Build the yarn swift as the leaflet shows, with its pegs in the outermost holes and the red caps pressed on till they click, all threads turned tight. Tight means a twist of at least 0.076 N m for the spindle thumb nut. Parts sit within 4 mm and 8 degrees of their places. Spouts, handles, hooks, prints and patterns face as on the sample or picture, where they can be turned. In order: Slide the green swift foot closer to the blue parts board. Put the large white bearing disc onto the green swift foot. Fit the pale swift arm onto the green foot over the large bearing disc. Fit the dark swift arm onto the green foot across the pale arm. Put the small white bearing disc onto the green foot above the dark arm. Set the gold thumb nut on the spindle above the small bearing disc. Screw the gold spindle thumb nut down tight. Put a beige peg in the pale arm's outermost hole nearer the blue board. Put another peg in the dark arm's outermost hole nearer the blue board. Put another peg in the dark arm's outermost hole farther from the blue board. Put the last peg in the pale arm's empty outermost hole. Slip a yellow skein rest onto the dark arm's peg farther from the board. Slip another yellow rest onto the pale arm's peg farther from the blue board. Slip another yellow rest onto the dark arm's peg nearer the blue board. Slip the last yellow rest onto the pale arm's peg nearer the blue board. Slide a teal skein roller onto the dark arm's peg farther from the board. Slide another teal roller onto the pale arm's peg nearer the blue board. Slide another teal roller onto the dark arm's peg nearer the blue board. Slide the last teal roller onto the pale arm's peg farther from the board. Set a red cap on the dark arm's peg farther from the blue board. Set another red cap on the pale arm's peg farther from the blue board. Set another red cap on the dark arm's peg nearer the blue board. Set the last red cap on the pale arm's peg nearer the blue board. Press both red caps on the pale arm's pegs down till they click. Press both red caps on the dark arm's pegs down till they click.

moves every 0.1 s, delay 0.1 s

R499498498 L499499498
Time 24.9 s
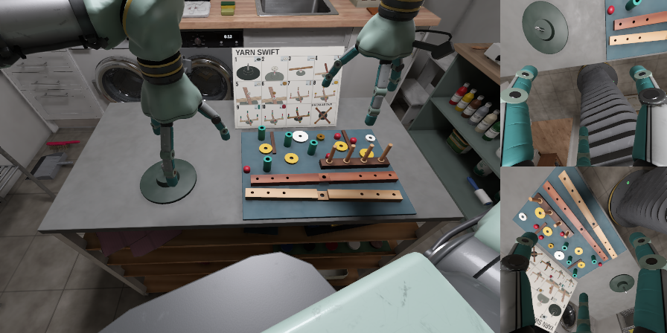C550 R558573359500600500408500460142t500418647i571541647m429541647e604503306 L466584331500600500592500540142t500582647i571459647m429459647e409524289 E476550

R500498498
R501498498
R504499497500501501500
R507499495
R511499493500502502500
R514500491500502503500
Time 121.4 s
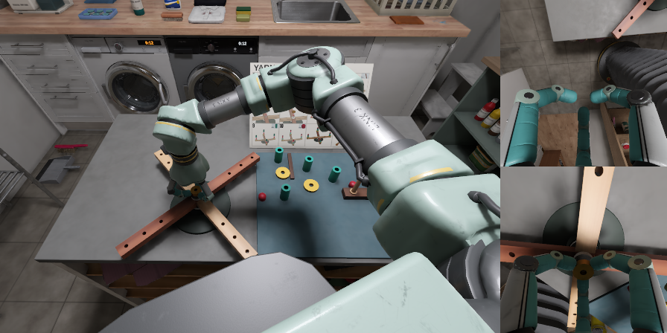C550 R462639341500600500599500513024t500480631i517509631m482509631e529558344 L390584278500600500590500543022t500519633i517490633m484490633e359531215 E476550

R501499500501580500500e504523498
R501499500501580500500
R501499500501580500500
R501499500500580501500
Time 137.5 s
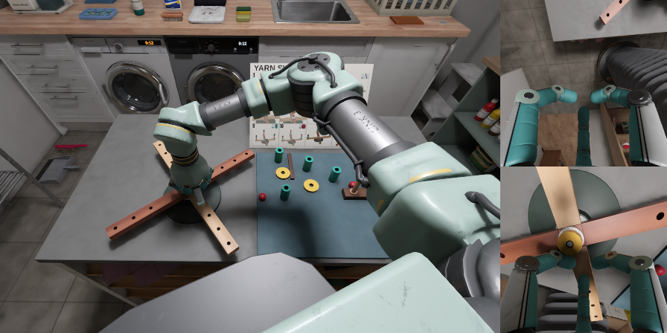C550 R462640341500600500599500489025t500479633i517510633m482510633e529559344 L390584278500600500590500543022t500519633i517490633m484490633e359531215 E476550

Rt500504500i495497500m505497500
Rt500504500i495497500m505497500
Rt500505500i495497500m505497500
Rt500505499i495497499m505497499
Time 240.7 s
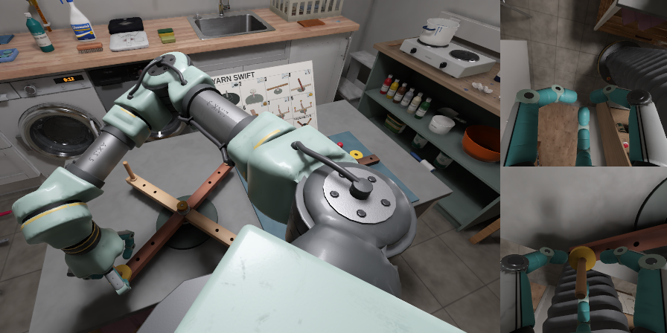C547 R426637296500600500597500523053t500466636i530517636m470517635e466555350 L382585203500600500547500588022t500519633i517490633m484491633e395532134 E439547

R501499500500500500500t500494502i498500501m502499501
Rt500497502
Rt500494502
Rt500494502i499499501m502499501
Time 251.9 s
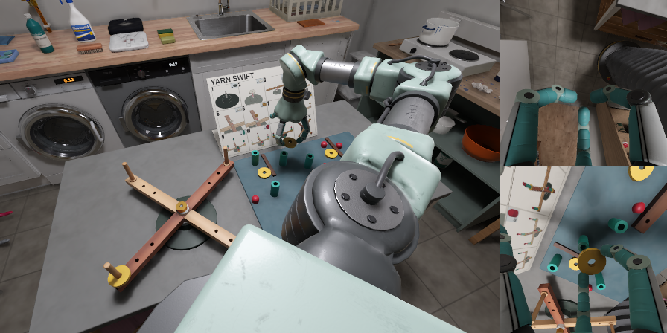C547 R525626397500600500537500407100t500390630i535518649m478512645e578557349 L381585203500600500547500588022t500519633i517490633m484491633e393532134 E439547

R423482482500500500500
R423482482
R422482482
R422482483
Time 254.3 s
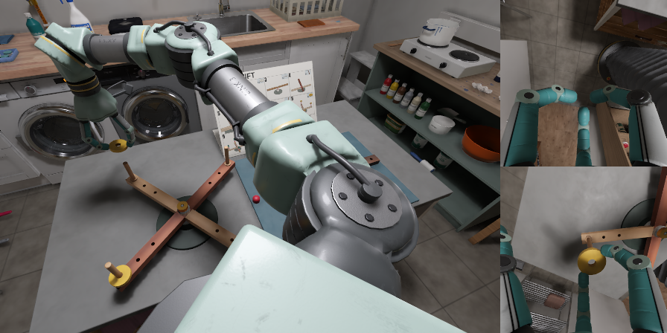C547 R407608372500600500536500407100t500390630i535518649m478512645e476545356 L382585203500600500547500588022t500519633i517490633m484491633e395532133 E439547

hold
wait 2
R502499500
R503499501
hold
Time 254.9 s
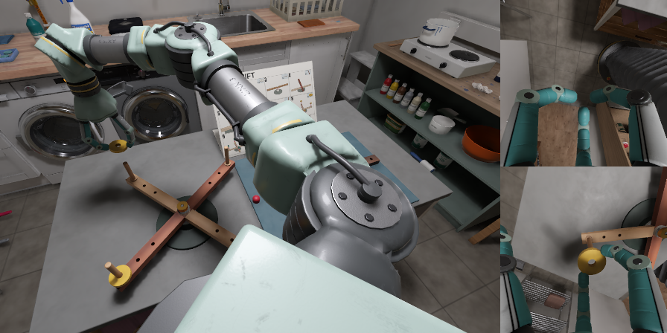C547 R406608372499600500536500407100t500390630i535518649m478512645e476545356 L382585203500600500547500588022t500519633i517490633m484491633e395532133 E439547

hold
hold
hold
R502505498500500498500
R501513497501500497500
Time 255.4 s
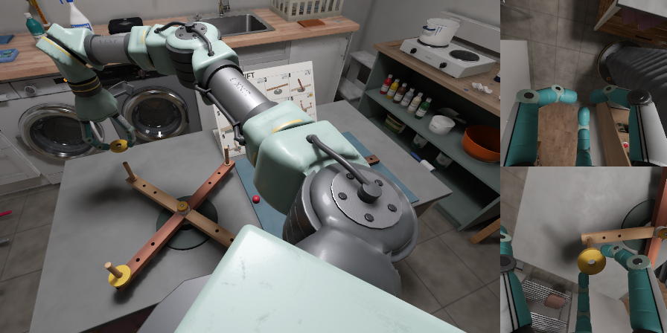C547 R407608372499600500536500407100t500390630i535518649m478512645e476545357 L382585203500600500547500588022t500519633i517490633m484491633e395532133 E439547

R499523494502500494500
R498530493503500492500
R497531493502500492500
R499529495502500494500
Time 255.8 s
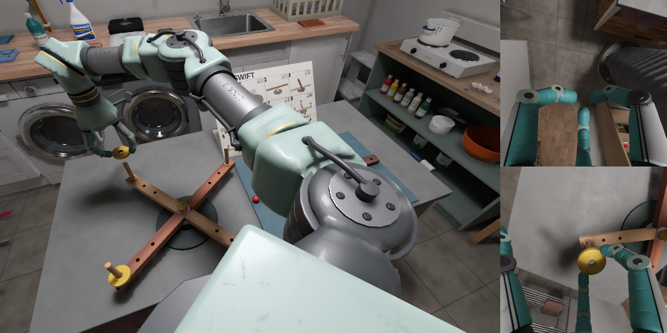C547 R406615371505600501536499407100t500390630i535518649m478512645e473547355 L382585203500600500547500588022t500519633i517490633m484491633e395532133 E439547

R500524496
R501523498
R502526499
R502532500500500500500
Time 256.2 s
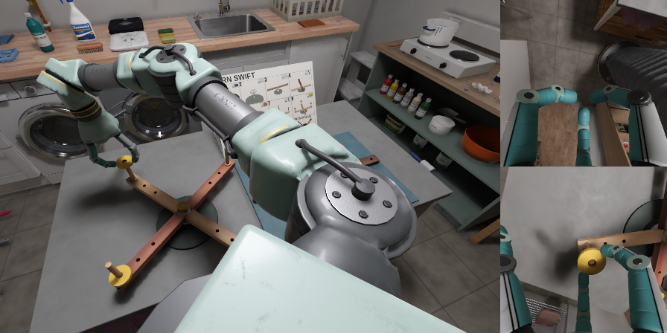C547 R406623370510600503536499407100t500390630i535518649m478512645e469552352 L382585203500600500547500588022t500519633i517490633m484491633e395532134 E439547

R502536500
R501537500
R501533499
R501526499
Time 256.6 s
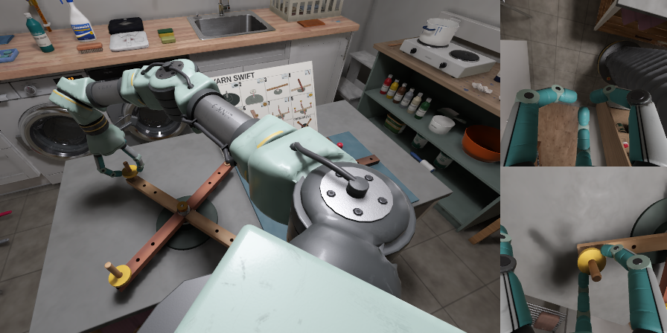C547 R406634370510599502536499407100t500390630i535518649m478512645e467558351 L382585203500600500547500588022t500519633i517490633m484491633e395532133 E439547

R502516499
hold
hold
hold
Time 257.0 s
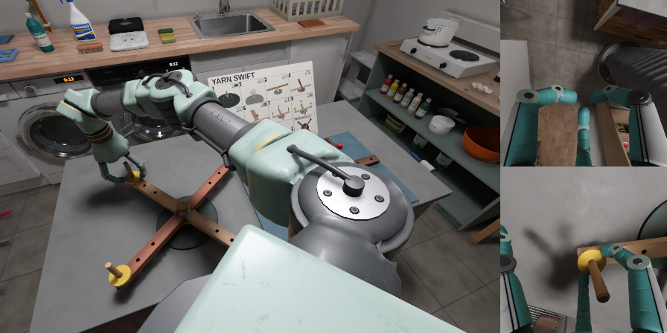C547 R406639370510599502536499407100t500390630i535518649m478512645e466563350 L382585203500600500547500588022t500519633i517490633m484491633e395532133 E439547

hold
Ri501506498m496502499
Ri500508499
Ri500508499
Ri500502499m495503500
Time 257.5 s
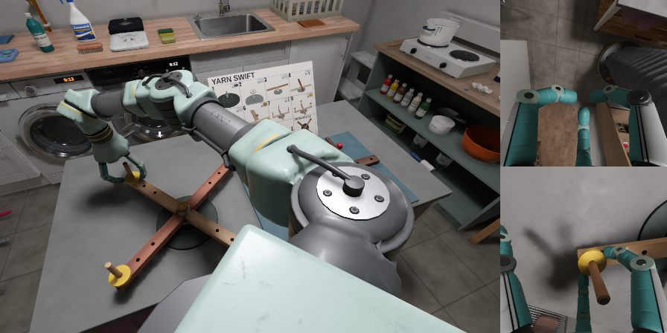C547 R406639370510599502536499407104t500390630i535524648m475514644e466563350 L382585203500600500547500588022t500519633i517490633m484491633e395532133 E439547

Ri499496499m493505502
Rm492505502
R502499500i499496500
Rm497502501
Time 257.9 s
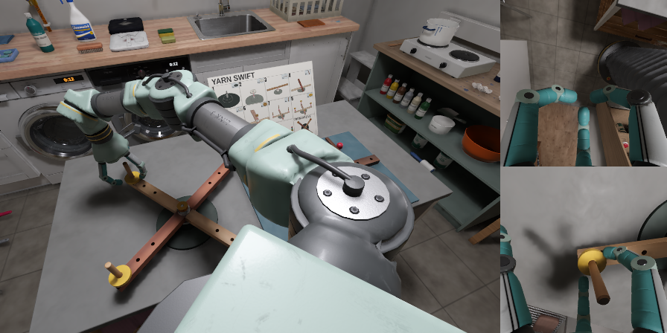C547 R406639370510599502536499407109t500390630i534521647m468518646e466563350 L382585203500600500547500588022t500519633i517490633m484491633e395532133 E439547

Ri500499500
R502499499
hold
hold
hold
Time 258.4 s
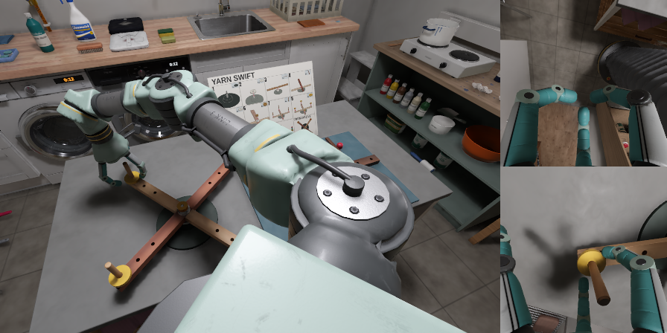C547 R406640370510599502536499407110t500390630i534520647m466520647e466563350 L382585203500600500547500588022t500519633i517490633m484491633e395532134 E439547

R502493499
R501485499
R499472499500500501500
R496461498499500503500
R492454497498500505500
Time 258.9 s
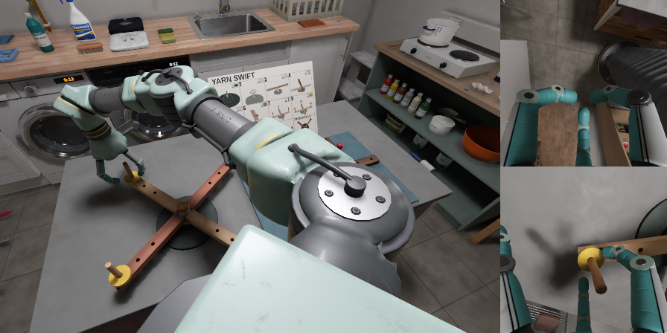C547 R405635370509600503536499407110t500390630i534520647m466520647e467561350 L382585203500600500547500588022t500519633i517490633m484491633e395532133 E439547

R489453496498500507500
R489461496498500507500
R490471496499500506500
R494482497
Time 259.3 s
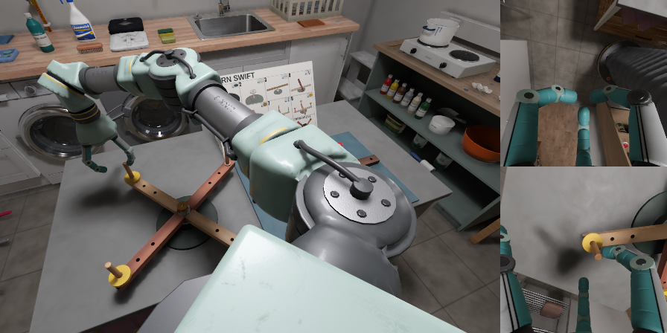C547 R402623369503600501536500407110t500390630i534520647m466520647e468554352 L382585203500600500547500588022t500519633i517490633m484491633e395532134 E439547

hold
hold
hold
hold
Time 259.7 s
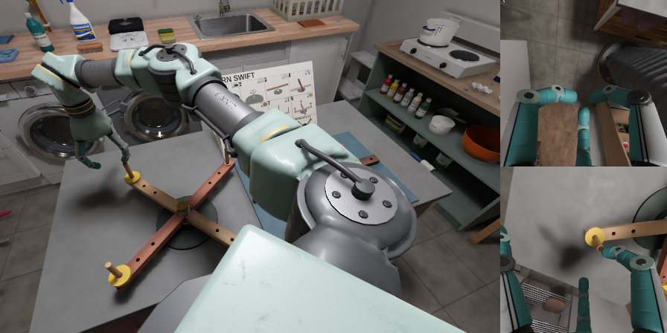C547 R400619369501600500536500407110t500390630i534520647m466520647e469552352 L382585203500600500547500588022t500519633i517490633m484491633e395532133 E439547

Rt500512509i494496500m505497500
Rt500514510
Rt500511508m505497500
Rt500511507
Rt500512506
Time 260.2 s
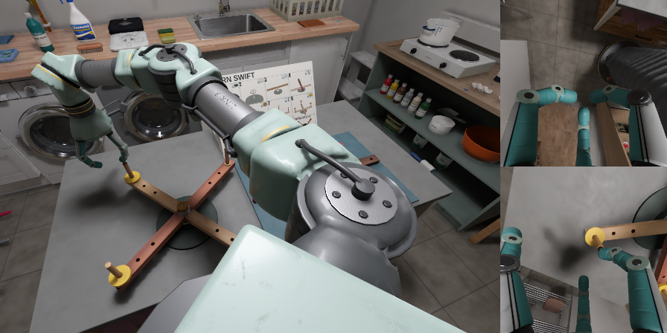C547 R400619369501600500536500407094t500403639i529517647m471517646e469552352 L382585203500600500547500588022t500519633i517490633m484491633e395532133 E439547

Rt500513506
Rt500514506
Rt500514505
Rt500515505
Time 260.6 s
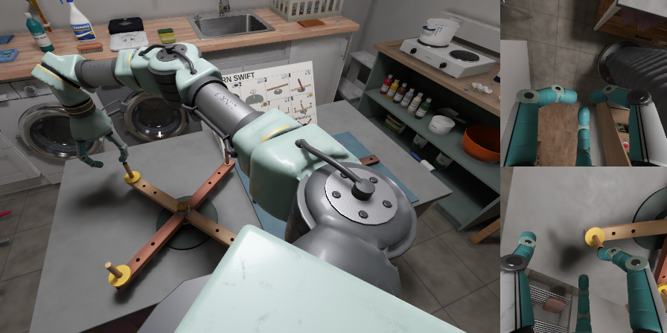C547 R400619369501600500536500407082t500418647i528516647m472516646e469552352 L382585203500600500547500588022t500519633i517490633m484491633e395532133 E439547

Rt500515504
Rt500515503
Rt500515502
Rt500515501
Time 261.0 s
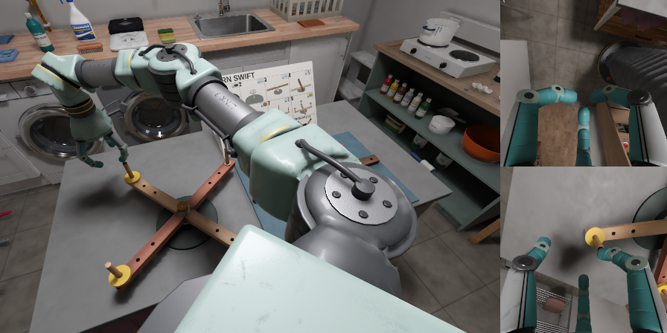C547 R400620369501600500536500407067t500440653i528516647m472516646e469552352 L382585203500600500547500588022t500519633i517490633m484491633e395532133 E439547

Rt500515500
R502498500t500501497i506504495m494504495
R504493500t500494493i506503494m494503494
R509488501500501500500t500497494i505503495m496502495
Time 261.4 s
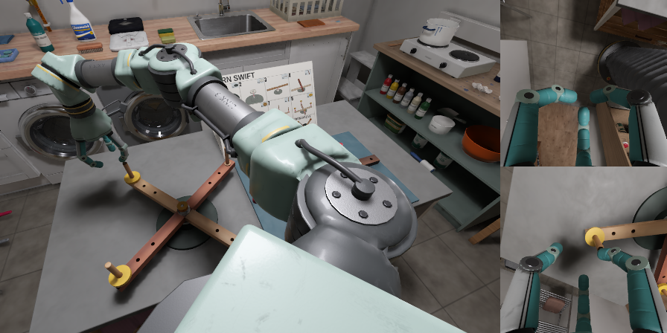C547 R400620369501600500536500407059t500454653i529517646m471517645e469552352 L382585203500600500547500588022t500519633i517490633m484491633e395532133 E439547

R524485505500502500500t500504496i500500494m500500494
R542486509500504500500t500510496i497499494m503499494
R560490513499505500500t500512492m502499496
R573495516499506500500t500511490
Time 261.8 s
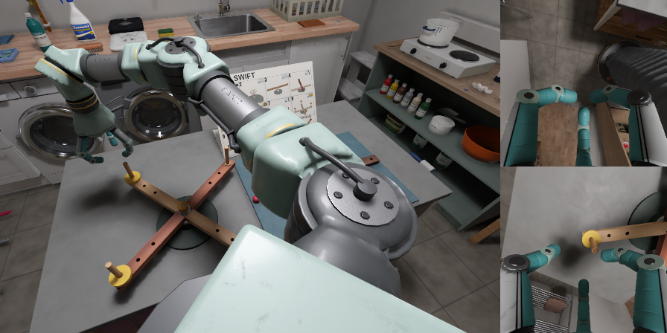C547 R405616370501600501534500406062t500454646i531518638m469518637e474549356 L382585203500600500547500588022t500519633i517490633m484491633e395532134 E439547

R579499518499506500500t500509499i492495497m508495497
R580501518500506500500t500498502i500499500m500499500
R580501517500506500500t500500498i502501501m498501501
R580501517500506500500t500504496i497498499m503498499
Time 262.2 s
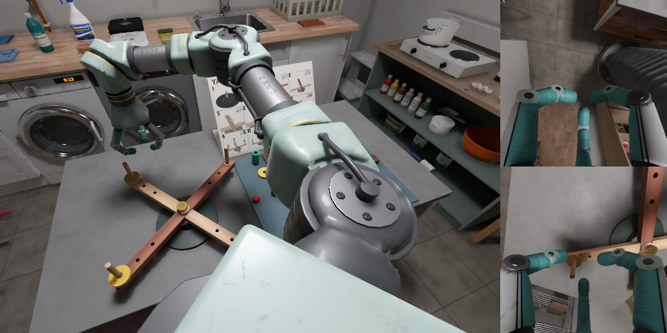C547 R426615375500600500528500404048t500465641i526515634m474515634e496548365 L382585203500600500547500588022t500519633i517490633m484491633e394532133 E439547

R580501517500506500500t500500497i502501500m498501500
R580501517499506500500t500500498
R580502517500506500500
R580502517500507499500
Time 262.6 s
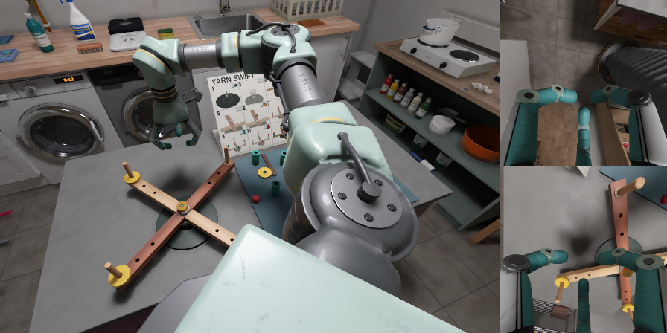C547 R450616380500600500522500403051t500465637i528516635m472516635e520549369 L382585203500600500547500588022t500519633i517490633m484491633e394532133 E439547

R580502517500507499500
R580501517500507499500
R579501517500506500500
R579501516500506500500
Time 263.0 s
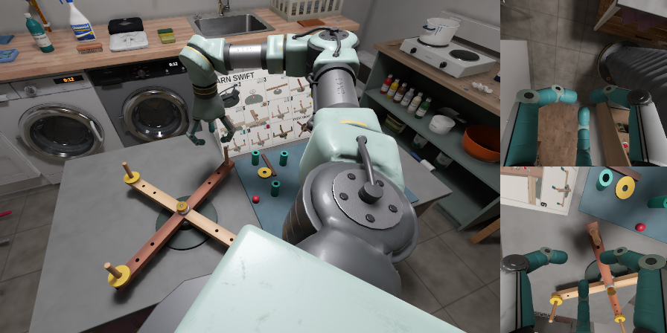C547 R477617387500600500515500401053t500466636i530517635m470517635e546551365 L381585203500600500547500588022t500519633i517490633m484491633e394532134 E439547

R579501517500506500500
R580501517500506500500
R580501517500506500500
R580501517500507499500
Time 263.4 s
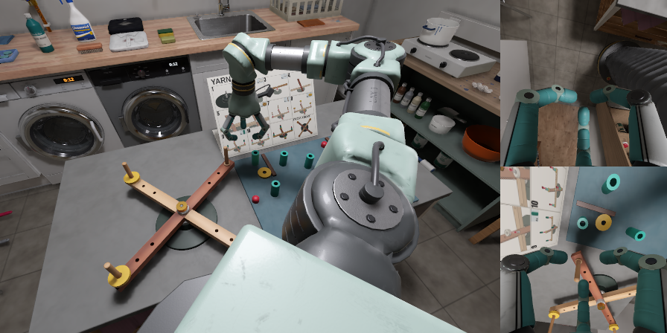C547 R497618391500600500509500400053t500466636i530517635m470517635e560553360 L381585203500600500547500588022t500519633i517490633m484491633e394532134 E439547

R580502517500507499500e543508472
R579502517500507499500e538509473
R579502517500506500500
R579502516500506500500
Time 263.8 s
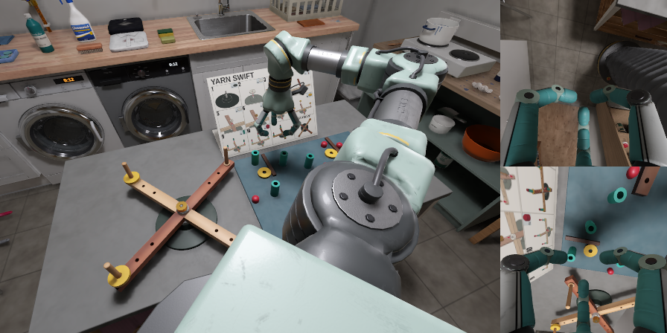C547 R521619397500600500502500400053t500466636i530517635m470517635e575556352 L381585203500600500547500588022t500519633i517490633m484491633e394532134 E439547

R579504516500506500500
R579507516500506499500
R578513516500506499500e517503483
R575519516501506499500e512506488
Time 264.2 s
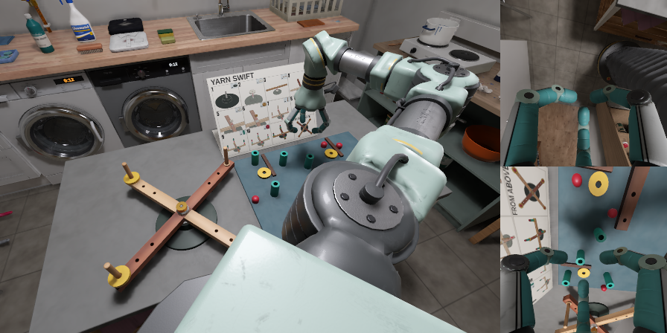C547 R544621403500600499496499400053t500466636i530517635m470517635e583557344 L381585203500600500547500588022t500519633i517490633m484491633e393532134 E439547

R570531515501506500500e507512492
R561541513501505500500e501515498
R547547509501504500500e497517501
R532548506e493518505
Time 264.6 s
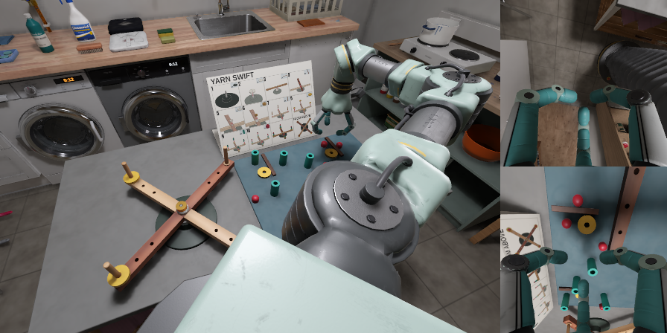C547 R568630408500600499489499401053t500466636i530517635m470517635e586561341 L381585203500600500547500588022t500519633i517490633m484491633e393532134 E439547

R518540503e493516504
R509529501
R504516499
hold
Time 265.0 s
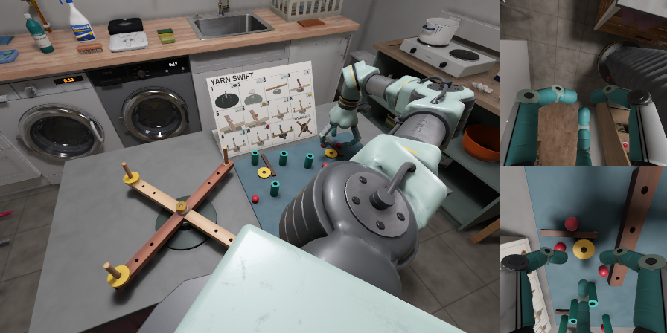C547 R574642409500600500488500401053t500466636i530517635m470517635e584565342 L381585203500600500547500588022t500519633i517490633m484491633e393532134 E439547

hold
R501500498500501500500
hold
R500499499
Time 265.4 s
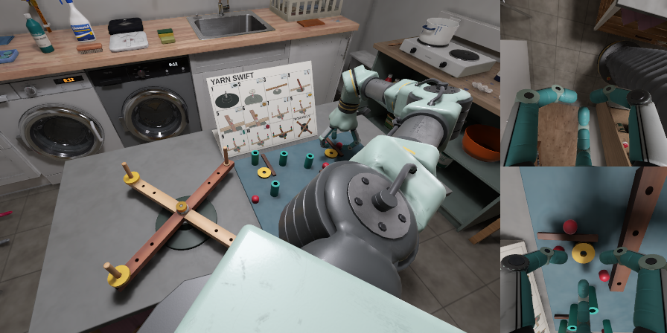C547 R574644409500600500488500401053t500466636i530517635m470517635e584565342 L381585203500600500547500588022t500519633i517490633m484491633e393532134 E439547

hold
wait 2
R500498498
R499497498
hold
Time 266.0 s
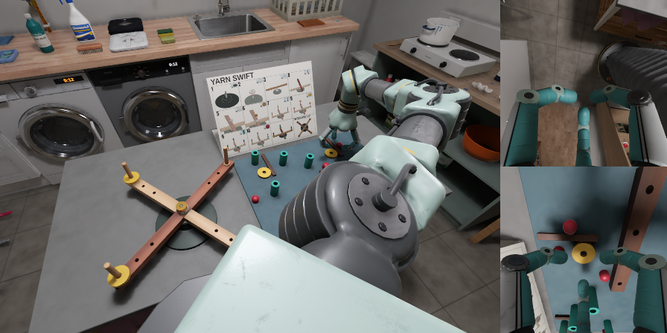C547 R574644410500600500487500401053t500466636i530517635m470517635e584565343 L381585203500600500547500588022t500519633i517490633m484491633e393532134 E439547

R500498498
hold
hold
Rt500510503i492496504m508496504
hold
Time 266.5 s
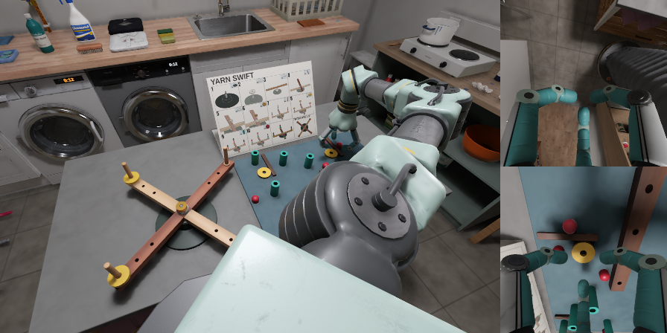C547 R574644409500600500487500401053t500466636i530517635m470517635e584565342 L381585203500600500547500588022t500519633i517490633m484491633e393532134 E439547

Ri493496504m507496504
Rt500502502i499499504m501499504
Ri502501505m498501505
Ri504502505m496503505
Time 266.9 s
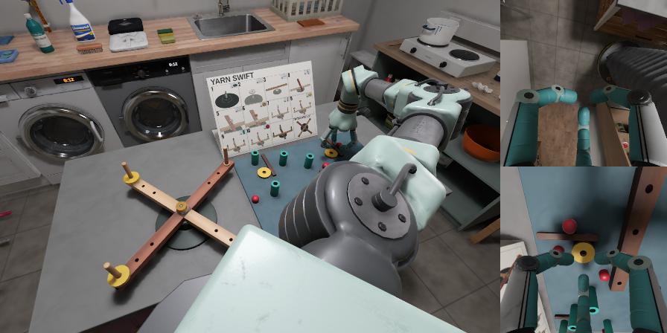C547 R574644409500600500487500401036t500475639i523513641m477513641e584565342 L381585203500600500547500588022t500519633i517490633m484491633e393532134 E439547

Rt500499501i505503504m495503504
Rt500495503
Rt500491506
hold
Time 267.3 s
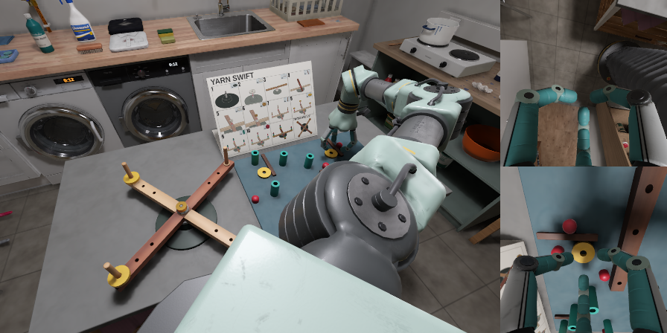C547 R574644409500600500487500401045t500473642i528516646m472516646e584565342 L381585203500600500547500588022t500519633i517490633m484491633e393532134 E439547

hold
hold
R500504498
R500510498
R499517498
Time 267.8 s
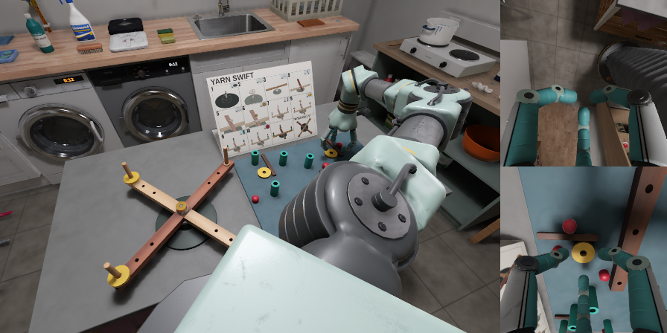C547 R574644409500600500487500401051t500466647i529517646m471517646e584565342 L381585203500600500547500588022t500519633i517490633m484491633e393532134 E439547

R499520499
R500519499
R500515499
hold
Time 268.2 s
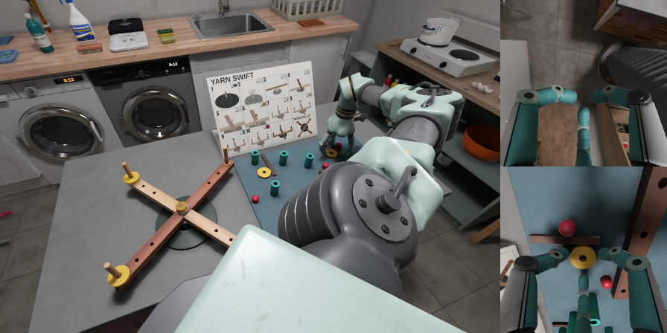C547 R574650409500600500487500401051t500466647i529517646m471517646e583567343 L381585203500600500547500588022t500519633i517490633m484491633e393532134 E439547

hold
R500500499
hold
hold
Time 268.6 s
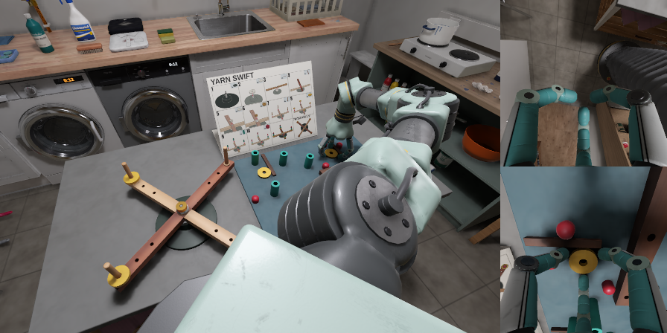C547 R573653409500600500487500401051t500466647i529517646m471517646e582568344 L381585203500600500547500588022t500519633i517490633m484491633e393532134 E439547

hold
Rt500501500i499499500m501499500
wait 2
Rt500501500i499500500
Rm501500500
Ri499500500
Rt500501500
Rm501499500
Ri499499500
Rt500501500
Rm501500500
Ri499499500m501500500
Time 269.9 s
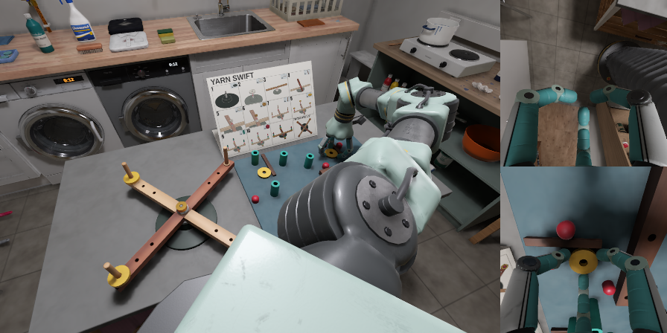C547 R573653409500600500487500401046t500469647i526515646m473515646e582569344 L381585203500600500547500588022t500519633i517490633m484491633e393532134 E439547

Rt500501500
Rm501499500
R501498498
R502498496t500501500i499500500
R502498493
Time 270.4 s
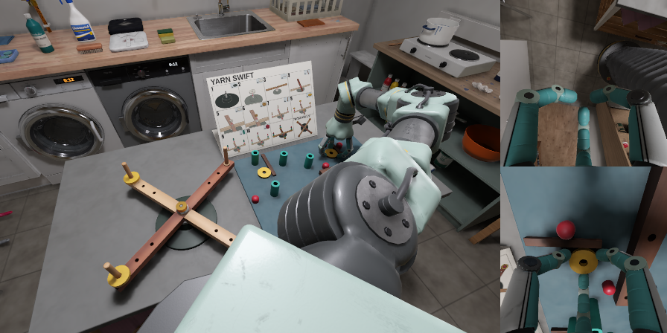C547 R574653409500600500487500401044t500470647i526515646m474515646e582568344 L381585203500600500547500588022t500519633i517490633m484491633e393532134 E439547

R503498491
R503498491t500501500
R502498493
hold
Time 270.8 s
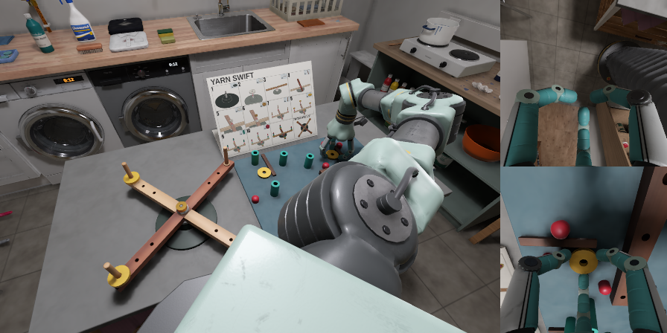C547 R574653407500600500487500401044t500470647i526515646m474515646e584568342 L381585203500600500547500588022t500519633i517490633m484491633e393532134 E439547

Rt500501500i499499500
hold
hold
Rt500499500i501500500m499501500
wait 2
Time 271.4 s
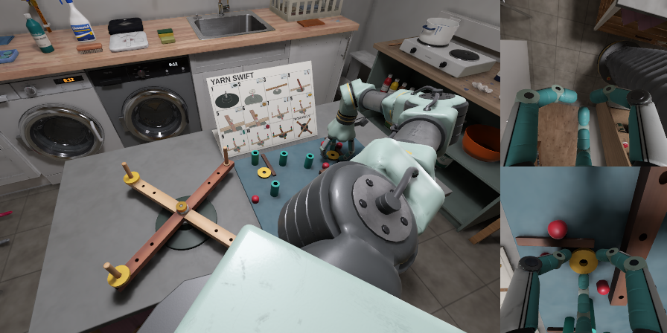C547 R574653407500600500487500401044t500470647i526515647m474515646e584568342 L381585203500600500547500588022t500519633i517490633m484491633e393532134 E439547

Rt500499500i501501500m499501500
Rm498501500
Ri501501500
Rt500499499i501501500m498501500
Ri501501500
Rt500498500i501501500
Ri501501500
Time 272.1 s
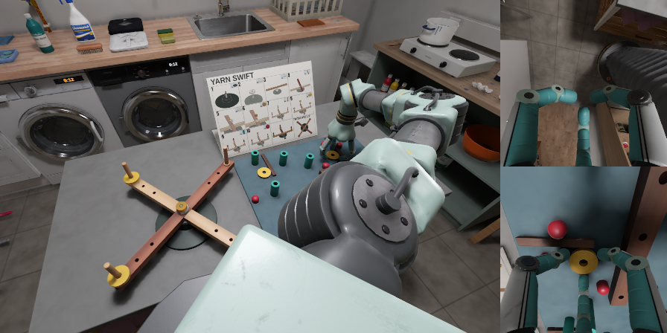C547 R574653407500600500487500401051t500467647i528517647m471517647e584568342 L381585203500600500547500588022t500519633i517490633m484491633e393532134 E439547

hold
Ri501500500
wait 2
R500496498500499500500t500496493i502501490m499501490
R500493498500498500500t500500489i499500487m501499487
R500490498500496500500t500503492i502501499m498501499
R501489498500494500500t500509496i490494497m510494497
